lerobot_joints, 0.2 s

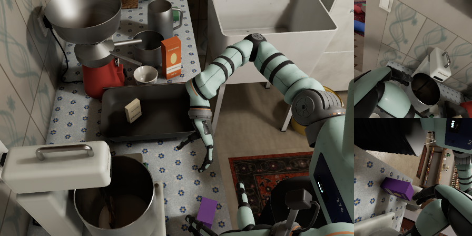R joints 41 85 -22 125 140 -61 -89, 443 -180 172, 60 40 -69, -60 79 -7, 81, tips 13 -8 104, 18 86 105, 3 86 105. L joints 104 72 -32 122 -119 98 -70, 443 84 463, 20 -89 -40, -85 -37 39, 81, tips 13 10 103, 18 -89 104, 3 -89 105. Torso joints 181. Camera 525 281 950, -6 -62 -79, -100 9 0
{"right_j1.pos": 41.3, "right_j2.pos": 85.0, "right_j3.pos": -22.0, "right_j4.pos": 125.2, "right_j5.pos": 140.3, "right_j6.pos": -60.8, "right_j7.pos": -89.3, "right_grip.pos": 100, "right_thumb_x.pos": 13.2, "right_thumb_y.pos": -7.5, "right_thumb_z.pos": 103.9, "right_index_x.pos": 17.9, "right_index_y.pos": 86.4, "right_index_z.pos": 104.8, "right_middle_x.pos": 3.5, "right_middle_y.pos": 86.3, "right_middle_z.pos": 105.2, "left_j1.pos": 104.0, "left_j2.pos": 72.5, "left_j3.pos": -31.7, "left_j4.pos": 122.0, "left_j5.pos": -119.0, "left_j6.pos": 98.0, "left_j7.pos": -69.9, "left_grip.pos": 100, "left_thumb_x.pos": 12.7, "left_thumb_y.pos": 10.3, "left_thumb_z.pos": 103.3, "left_index_x.pos": 17.8, "left_index_y.pos": -89.0, "left_index_z.pos": 104.3, "left_middle_x.pos": 3.4, "left_middle_y.pos": -89.5, "left_middle_z.pos": 105.3, "t1.pos": 181.5}

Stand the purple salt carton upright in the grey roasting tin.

{"right_j1.pos": 49.9, "right_j2.pos": 77.5, "right_j3.pos": -28.6, "right_j4.pos": 124.1, "right_j5.pos": 144.3, "right_j6.pos": -70.7, "right_j7.pos": -88.5, "right_grip.pos": 100, "right_thumb_x.pos": 13.3, "right_thumb_y.pos": -8.2, "right_thumb_z.pos": 103.8, "right_index_x.pos": 18.0, "right_index_y.pos": 86.6, "right_index_z.pos": 104.7, "right_middle_x.pos": 3.5, "right_middle_y.pos": 87.0, "right_middle_z.pos": 105.0, "left_j1.pos": 103.8, "left_j2.pos": 72.5, "left_j3.pos": -31.6, "left_j4.pos": 122.1, "left_j5.pos": -119.0, "left_j6.pos": 97.9, "left_j7.pos": -69.9, "left_grip.pos": 100, "left_thumb_x.pos": 12.7, "left_thumb_y.pos": 10.2, "left_thumb_z.pos": 103.3, "left_index_x.pos": 17.8, "left_index_y.pos": -89.0, "left_index_z.pos": 104.3, "left_middle_x.pos": 3.4, "left_middle_y.pos": -89.4, "left_middle_z.pos": 105.3, "t1.pos": 182.0}
